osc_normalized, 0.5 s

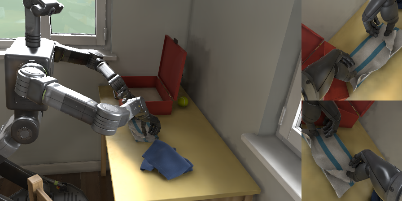R 546 -72 24, 1 1 -100, 85 53 1, 18, tips 15 31 125, 21 63 125, 4 63 125, -12 64 122, -28 66 109. L 507 86 26, 1 1 -100, -99 11 -1, 19, tips 15 -30 124, 21 -64 125, 4 -64 125, -13 -64 122, -27 -66 110. Base. Camera 225 -1330 818, 22 88 -43, 97 -21 8

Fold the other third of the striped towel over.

[0.000, 0.001, -0.024, 0.000, 0.000, 0.000, 0.62, 0.000, 0.000, 0.000, 0.000, 0.000, 0.000, 0.000, 0.000, 0.000, 0.000, 0.000, 0.000, 0.000, 0.000, 0.000, -0.001, -0.001, -0.025, 0.000, 0.000, 0.000, 0.60, 0.000, 0.000, 0.000, 0.000, 0.000, 0.000, 0.000, 0.000, 0.000, 0.000, 0.000, 0.000, 0.000, 0.000, 0.000, 0.000, 0.000, 0.000]
